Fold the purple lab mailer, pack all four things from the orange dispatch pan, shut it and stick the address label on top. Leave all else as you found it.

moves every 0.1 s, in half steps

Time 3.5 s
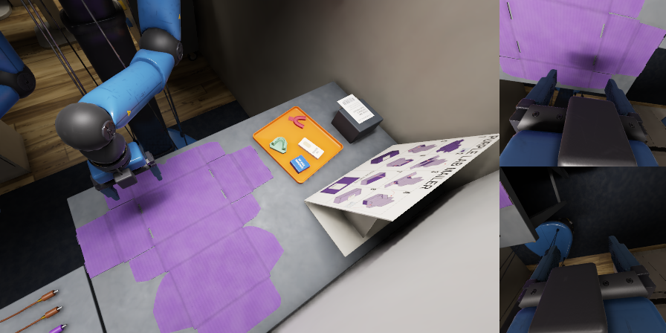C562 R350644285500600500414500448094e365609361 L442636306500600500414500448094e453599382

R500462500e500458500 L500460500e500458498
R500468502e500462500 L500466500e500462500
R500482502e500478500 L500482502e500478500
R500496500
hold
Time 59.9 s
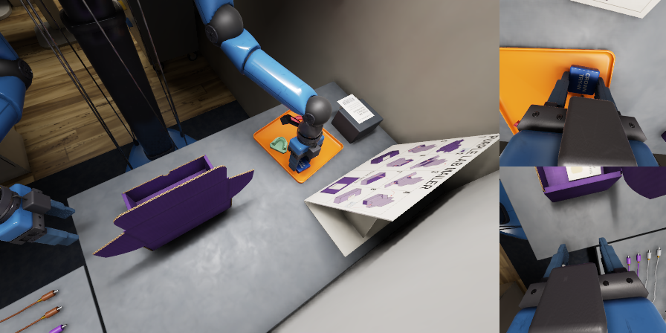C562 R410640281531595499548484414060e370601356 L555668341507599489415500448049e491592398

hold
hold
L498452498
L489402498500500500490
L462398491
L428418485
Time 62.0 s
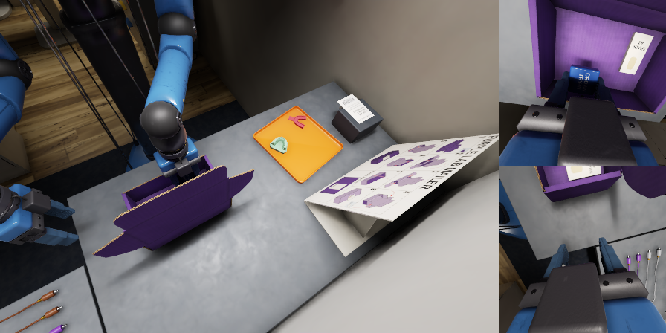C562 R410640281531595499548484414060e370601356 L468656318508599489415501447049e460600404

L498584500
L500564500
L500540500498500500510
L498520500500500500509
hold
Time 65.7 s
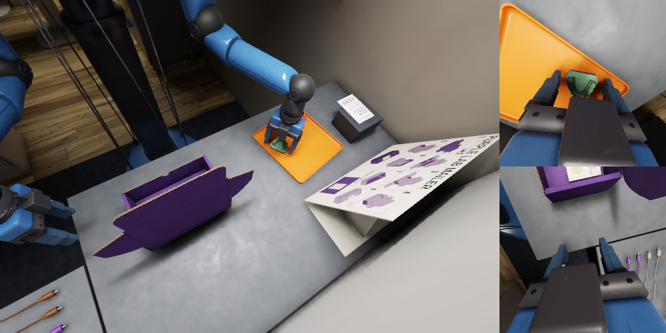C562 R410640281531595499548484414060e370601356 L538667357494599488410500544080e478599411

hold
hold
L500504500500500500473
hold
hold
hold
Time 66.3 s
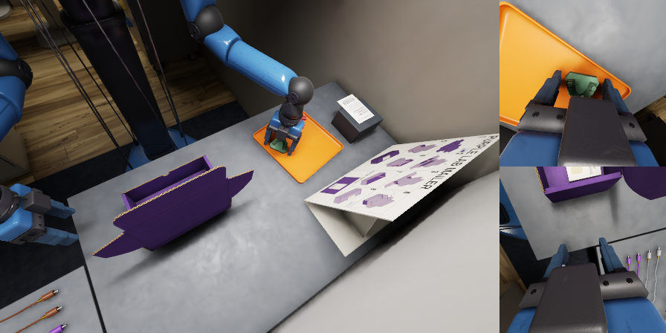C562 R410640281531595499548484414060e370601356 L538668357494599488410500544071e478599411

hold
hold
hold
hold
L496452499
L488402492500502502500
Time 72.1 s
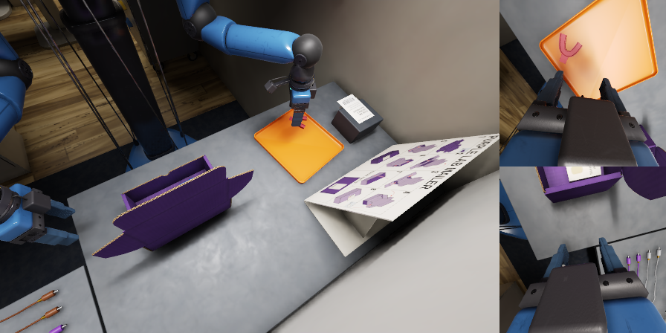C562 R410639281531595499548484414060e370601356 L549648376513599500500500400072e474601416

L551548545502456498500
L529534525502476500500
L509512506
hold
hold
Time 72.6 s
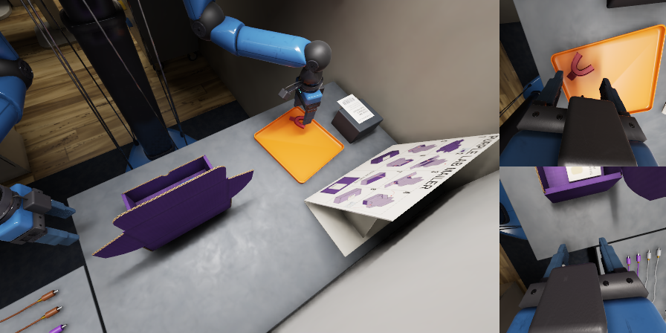C562 R410640281531595499548484414060e370601356 L559655385513599504527500404072e478600416

hold
hold
L509540502500504500500
L513574506500506498500
L511566504500504498500
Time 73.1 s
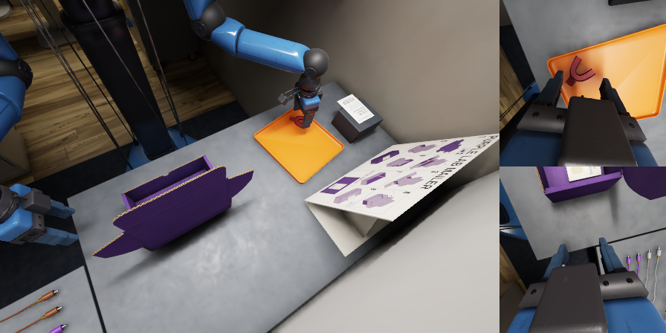C562 R410640281531595499548484414060e370601356 L560663385513599504525500403072e479600416

L506542501
L502520500
hold
hold
L500504502500500500473
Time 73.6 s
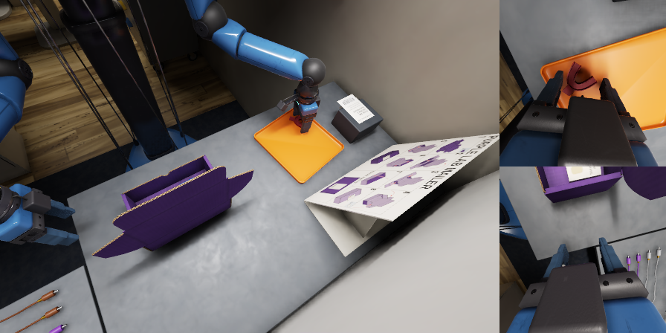C562 R410640281531595499548484414060e370601356 L561668385514599503524500403072e480599415

hold
hold
hold
L500502500
hold
hold
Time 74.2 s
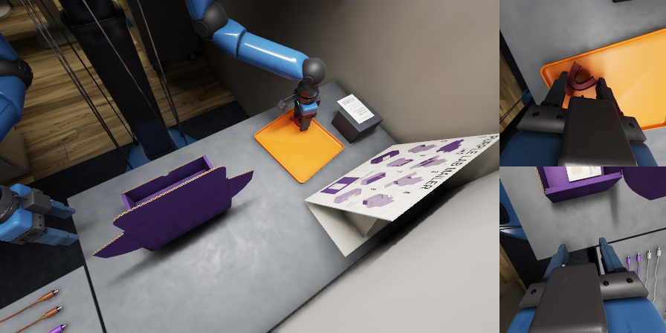C562 R410640281531595499548484414060e370601356 L561668385514599503524500403056e480599415

hold
L498452498500502500500
L492404491500504500500
L472400473500512500500
L450420453500522502500
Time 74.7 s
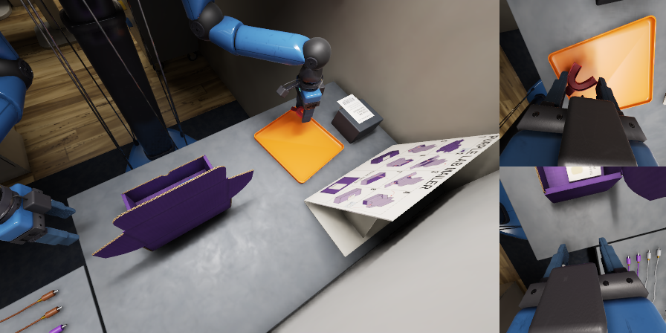C562 R410639281530595499548484414060e370601356 L557650381515599502517500402056e478600416

L430452434500530502500
L420480422500534502500
L415494417500538500500
L414498415500538500500
L415498417498538502500
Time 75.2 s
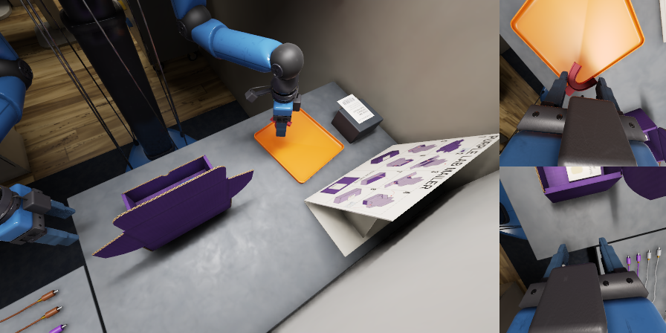C562 R410640281530595499548484414060e370601356 L534644359515599498484501401056e469601415

L415498417498538502500
L413498417500538502500
L412498415500538500500
L412498415498538500500
L412500415498538502500
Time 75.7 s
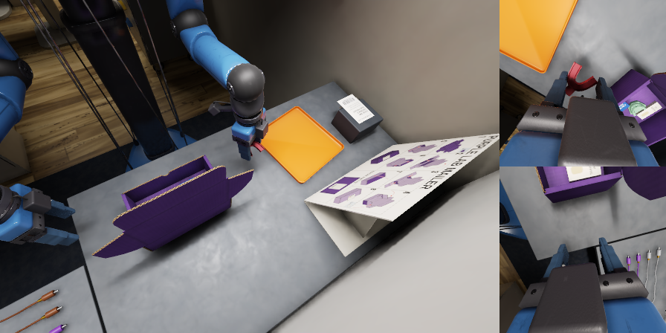C562 R410640281530595499548484414060e370601356 L510643337513599493450501413056e467601411

L412502415498538502500
L412502415498540502500
L412502415500540500500
L415502417500538500500
L417510418498536502500
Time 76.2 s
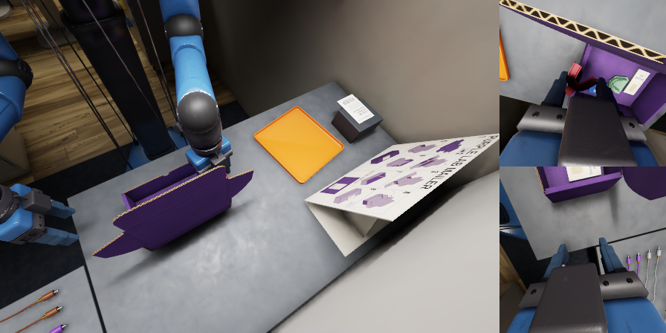C562 R410640281530595499548484414060e370601356 L487644314509599490422501437056e465598399

L426524425498532502500
L460554449498520500500
L491580473
L506586487
L506578491
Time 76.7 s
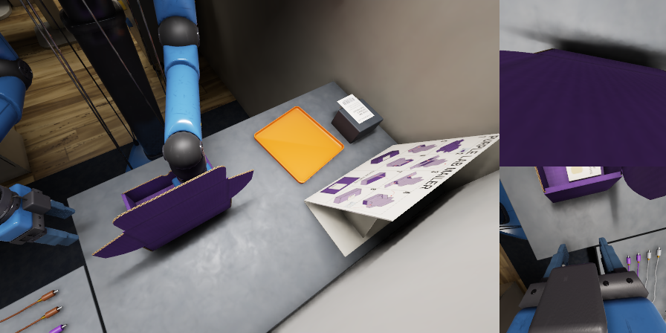C562 R410640281530595499548484414060e370601356 L480661303508599488415500447056e464595389

L505560495
L502540498500500500510
L500520500500500500509
hold
hold
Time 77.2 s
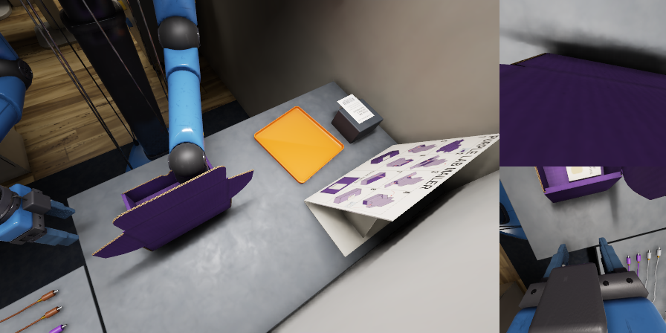C562 R410640281531595499548484414060e370601356 L480668303508599488415500447061e464594387

L500504500
L500504500
hold
hold
R531508512506498501520 L495448505
R560514525513496502500 L492394512500502498515
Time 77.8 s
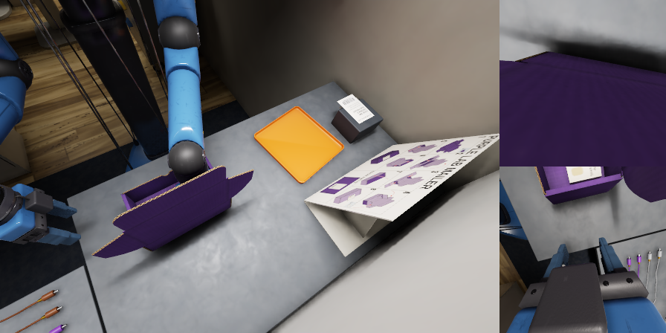C562 R413640282530595501549486414060e371601355 L480663303508599488415500447065e464595389

R571516529516496501500 L489380518499510494500
R571516529516496501500 L488390523498522490500
R571516529516494501500 L488418523495538483500
R564514526514496499500 L488448521493554475500
R538508517508498498500 L490460520492560469500
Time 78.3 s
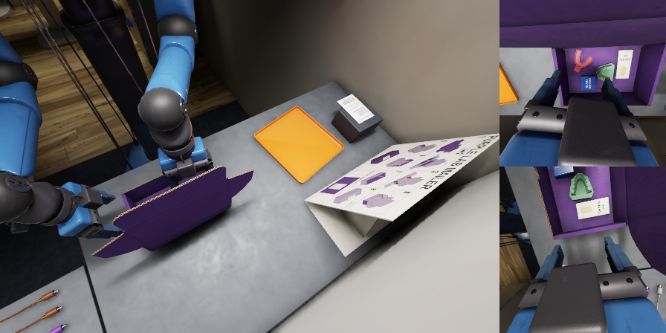C562 R432644289529594517552499415080e377600349 L477637309516597480404510473080e461598398

L489460518490560469500
R498502502 L490456514492560469500
R498502500500500500500 L495452505494560467500
L506440489495558464500
L517428470494554460500
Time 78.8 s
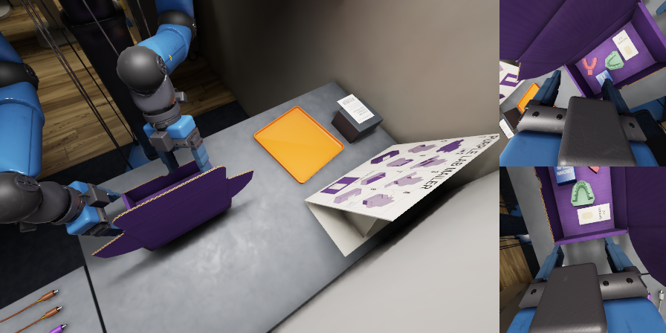C562 R434644290529594518553500415080e378599349 L475623311528587460413540527080e459601409

L528418454496552458500
L534410445500552455500
L537406440499550453500
L532412445498546458500
L518444468499528474500
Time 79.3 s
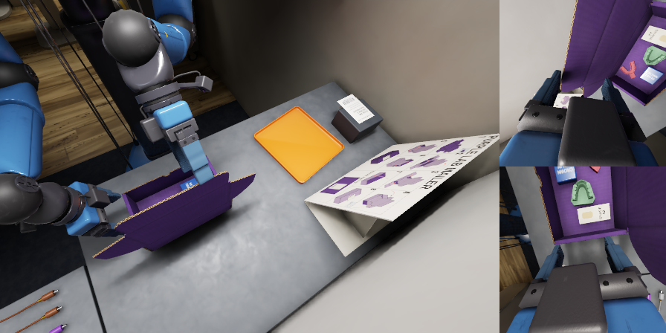C562 R434644290529594518553500415080e378599349 L484598296537572442458569559080e460598398

L506484491
hold
L500502502
hold
hold
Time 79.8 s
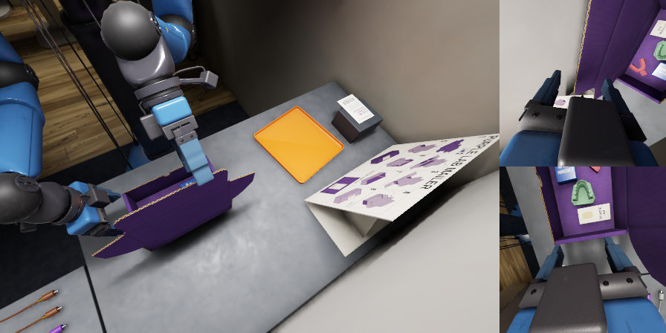C562 R434644290529594518553500415080e378599349 L485596295538571440462571560080e460598397

hold
L498502500500502500500
hold
hold
R503516504500502500500 L511516486500502500500
R503530506502504500500 L523532471500504500500
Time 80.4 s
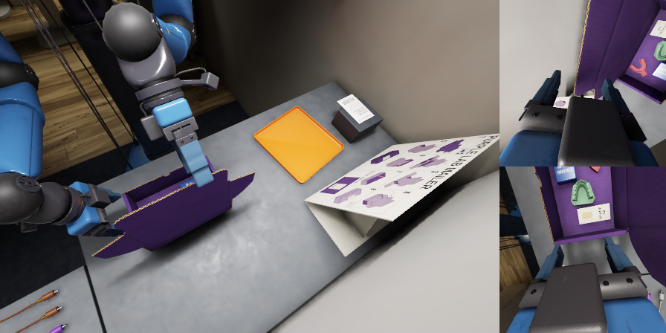C562 R434645290529594518552500415080e378599349 L486597293537571440463571560080e460598397

R503528504 L523536469
R502522500500502500500 L516530477498500500460
R500518500 L506516489493500497460
R498514500 L498504500489500494460
R498514500 L494504511481500487500
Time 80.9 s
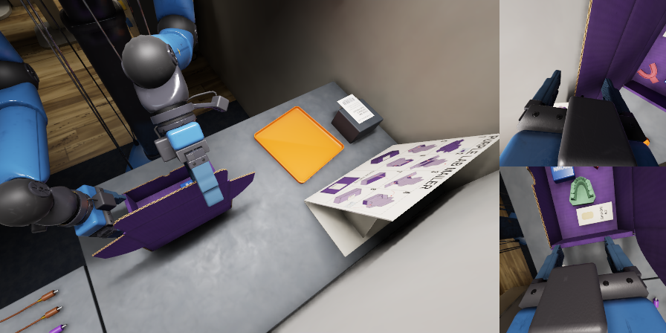C562 R434650291530594518551500414080e378599350 L489602288538567436465574558080e461598398

L491510516472500483500
L489516516468500482460
L489520518470500481460
L490540520472500483464
L491552516472500483500
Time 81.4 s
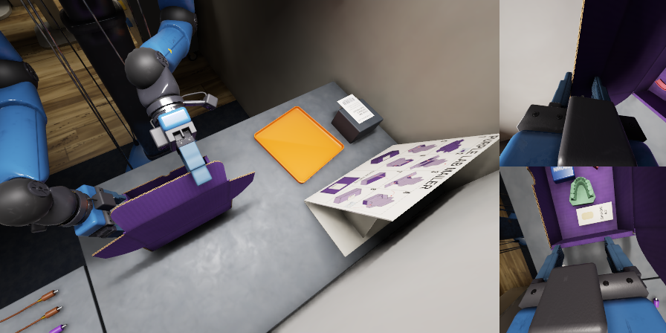C562 R434650291530594518551500414079e378599349 L486603294547537420480593532031e459602417

L496558509474500483500
L498538502474500483500
L498524500484500491500
hold
L501506496500500500497
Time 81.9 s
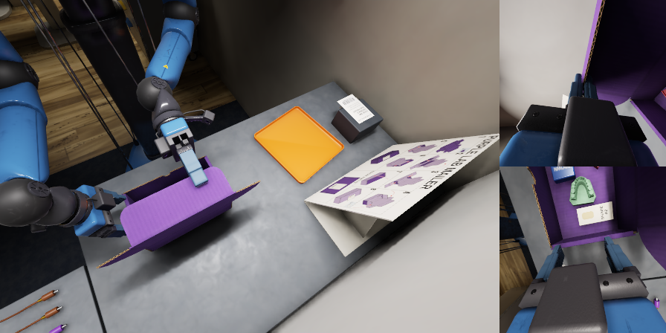C562 R434650291530594518551500414079e378600349 L484611296550517415491599515007e459602425

hold
hold
hold
hold
L501506496500500500505
hold
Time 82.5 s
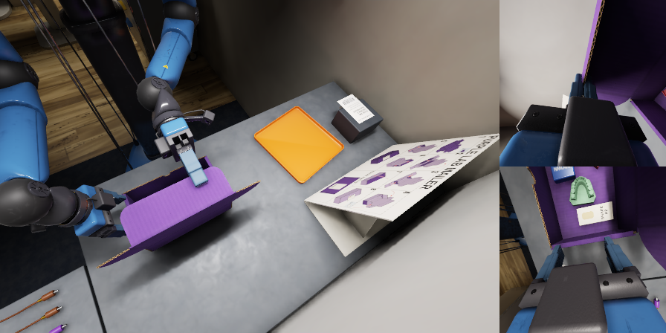C562 R434650291530594518551500414079e378600349 L484611296550517415491599514006e459602425

hold
hold
L501504496502500500496
hold
hold
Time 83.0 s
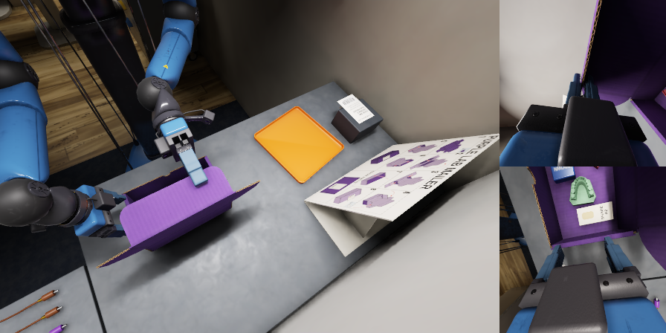C562 R434650291530594518551500414079e378600349 L484611296550517415492599515012e459602425

R502504498500500500500 L502504498
hold
hold
hold
L500504498
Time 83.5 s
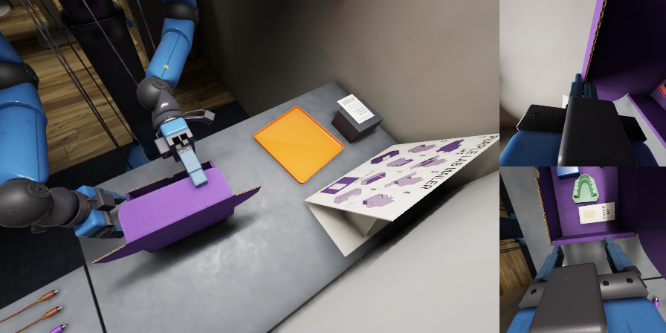C562 R434650290530594518551500414080e377600349 L484611296550517415492599515007e459602426

hold
R500510500500500502500 L501506496
R500514502 L503506493
R498514502500500502500
R498514502501500504500 L501506496
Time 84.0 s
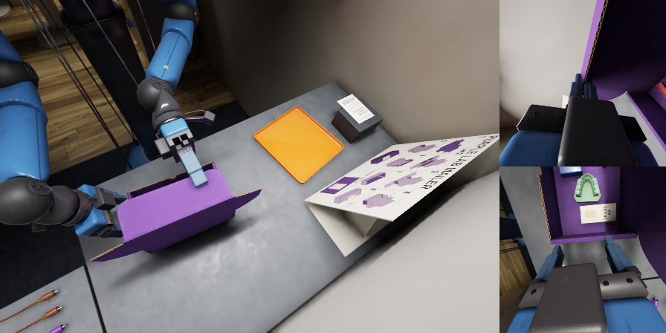C562 R434650291531594517550499414080e377600350 L485611296550517415492599515007e459602425

hold
hold
L503500495509500506540
L503496495521500514540
L505498493530500519540
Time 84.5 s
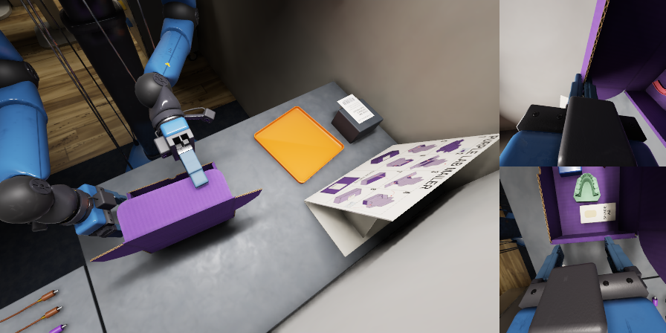C562 R434650291531594516550498414080e377600350 L485610295549526417487597522007e459602424

L505502493537500521540
L503502493539500521540
R498508500 L508502500534502520537
R498488500 L544502526521500512500
R493462495502500502465 L580502554509500506500
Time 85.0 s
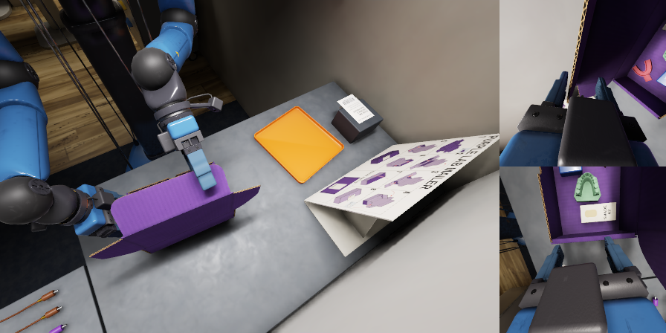C562 R434649291530594517551500414080e377600350 L489610297542557429471582549062e460602415

R481438475498502492500 L590506564509504515483
R465428458497506484500 L580508556514508528500
R459426445498506480500 L555510532522510541500
R464430438500504480500 L530512508528514550500
R491432431507502484500 L518514499531516553500
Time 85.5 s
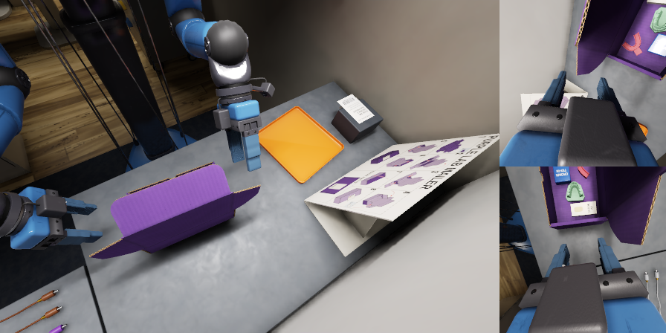C562 R426629279544589514546491412049e375598344 L507612309515577438454561564054e466601410

R523432430514498487500 L516512497531516555500
R547434436514498487500 L518510499531516555500
R553440445510500490500 L519506504529516556500
R533464471505500495500 L518500509527514554500
R509488494502500498500 L516498507521510547500
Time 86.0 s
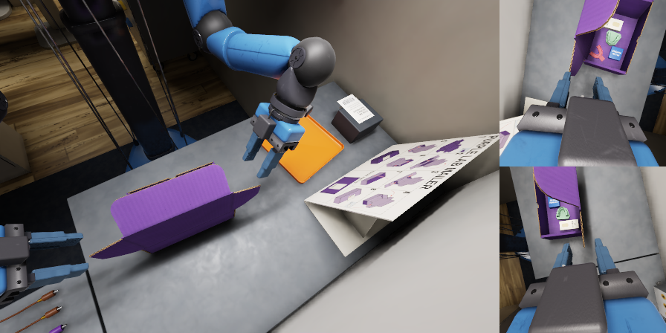C562 R435613263552582523546496412045e381588323 L512613309463585463446513583045e487591390

R498500502 L507498505512506528500
hold
hold
hold
hold
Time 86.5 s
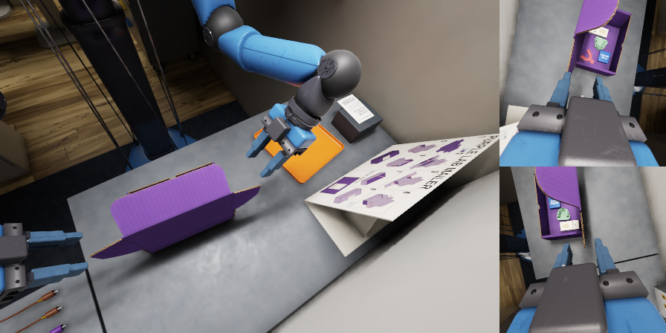C562 R435613263552582523546495412045e381588323 L513613310452582468447502585045e491587387

L502504500
R498502500500506500500 L507504482500504500500
R491502498500516500500 L514502455500514500500
R489504496500516500500 L515500450500516500500
R493504497500508500500 L507502474
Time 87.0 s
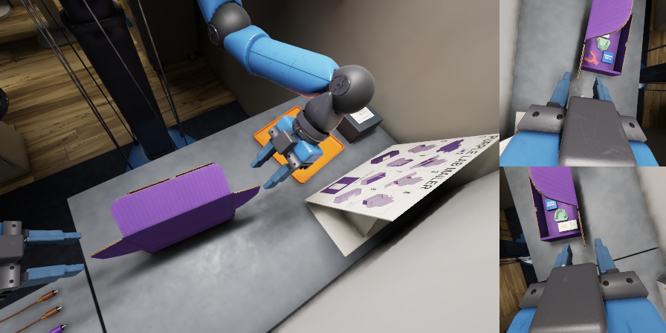C562 R434613263554582519540495408045e380590325 L515613303449582472453502588045e496581379

L501504496500502498500
L500502502
hold
hold
hold
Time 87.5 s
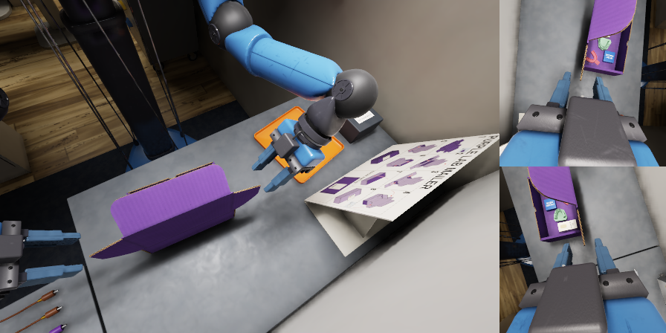C562 R433613263554582518538495408045e380590325 L516613302449582473455502589045e496580379

R500502500 L500502500
hold
hold
R514524508507494503500 L485524495505502503500
R527546515513490504500 L471548489507506505500
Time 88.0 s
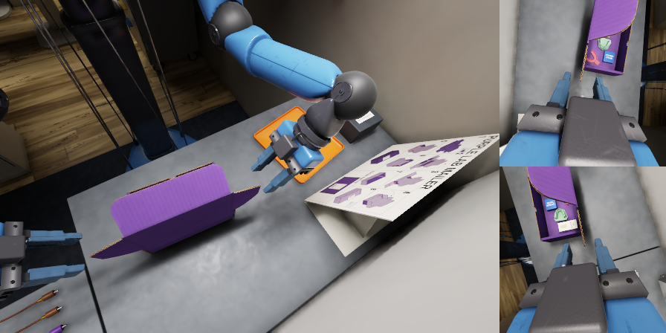C562 R434615264553582521540498408045e380590325 L514615301449582474456500590045e496580378

R531552514511494504500 L469554486
R527546513502498502462 L473546487502500500463
R514528510 L482528493
L494508501500500500500
L498500502
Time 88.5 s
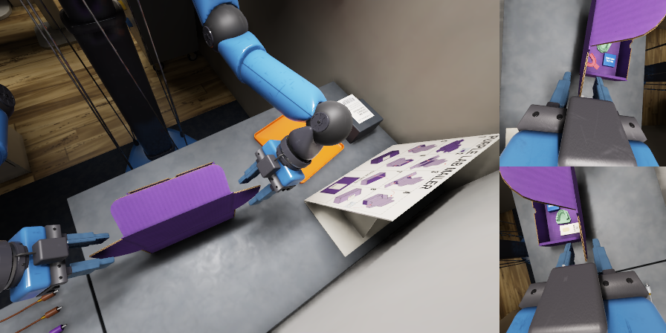C562 R440624266551582526543502410030e383590325 L509624298447582477457497590038e493581377

hold
L500502500
hold
L500502500500500500497
hold
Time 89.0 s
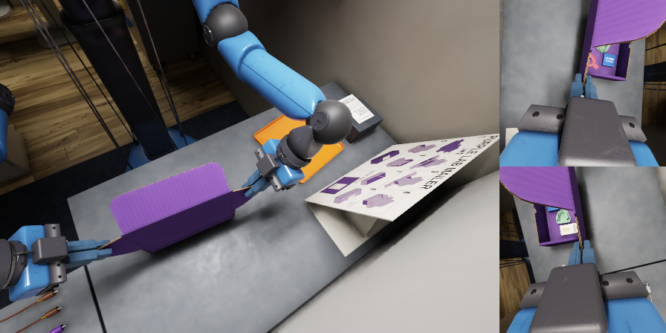C562 R440624267551582526543502410006e383590326 L509624299447582477457498590007e493581377

hold
R500504502500504500500 L498502502500496500500
R496504511498524498500 L494504511495476497500
R492504524493546495500 L488504521491456496500
R492504532493560495500 L481504526491440498500
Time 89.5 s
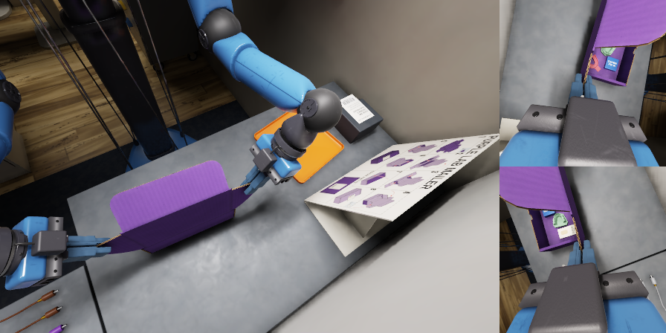C562 R439624268556582514525499403006e379594334 L508624301454582466442501582006e488588385

R495506536495568495500 L476504525494430499500
R499506537495574495500 L472506522494426499500
R505508536495578495500 L469506518492424500500
R510508531497578496500 L470506512494424501500
R513506526501576496500 L471506506499424504500
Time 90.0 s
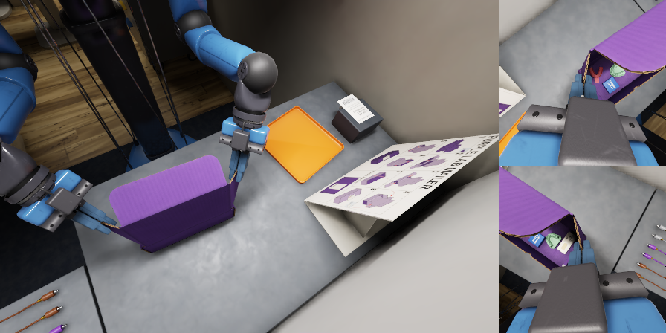C562 R439624278552580470457494410006e371602362 L501625307490580440403506524006e468600408

R518506521505574495500 L471504499501424506500
R520506519506574497500 L473504495501426506500
R521506514505570495500 L476504492499432506500
R519508515503562493500 L477506494495438505500
R511510512497540493500 L482508499492458502500
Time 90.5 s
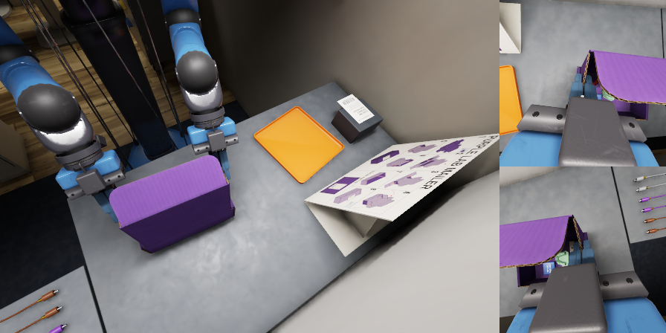C562 R443625283526580446410500456005e371602366 L494625307525579445409500458006e461602414

R503510506495516495500 L490508502
L498504500498498500500
hold
R500504500500500500500 L500504498500500500500
R496520513482506491500 L492518512482496493500
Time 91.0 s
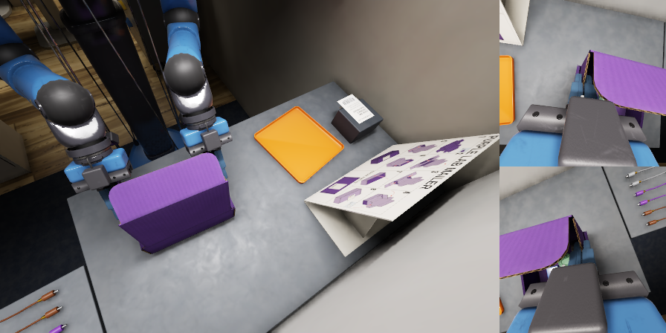C562 R444625284524578442407501463005e370602367 L493626307529578445412499452006e461602415

R488540535459512477500 L480538532456488482500
R482548546450508473500 L476546543445490478500
R482548542453500477500 L478548543451500479500
R489540529460496481500 L485544529464504481500
R497534515471494487500 L492536514475504485500
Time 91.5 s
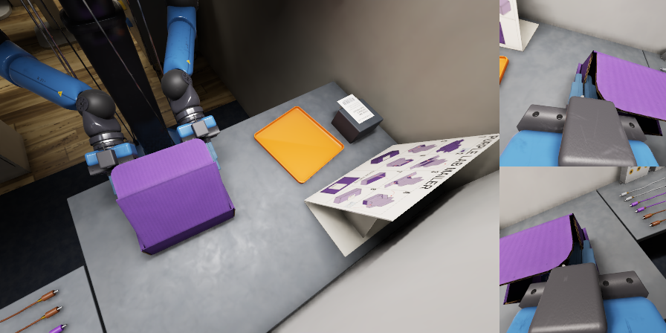C562 R440636294533542416406506466005e350600377 L488635316544542420414494450006e458601441

R499530504478494492500 L497532507481504487500
R497528505478496494500 L497530507482504489500
R495524507478496494505 L496528509482504489503
R493522507478496494500 L496528509483504487500
R495522507481496496500 L498526509485506487500
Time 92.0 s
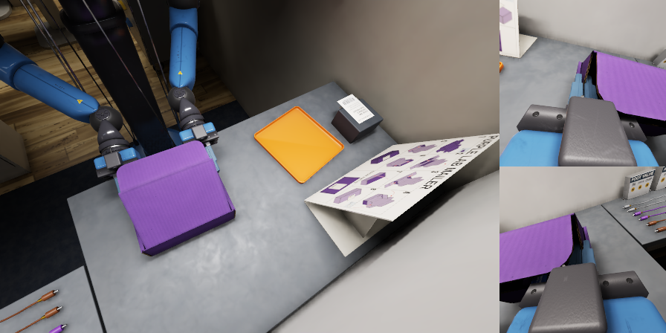C562 R439643295539522411408504461005e348600377 L488642318545521413412496454006e458601443

R499514504487496496500 L497520505490504492500
hold
hold
hold
hold
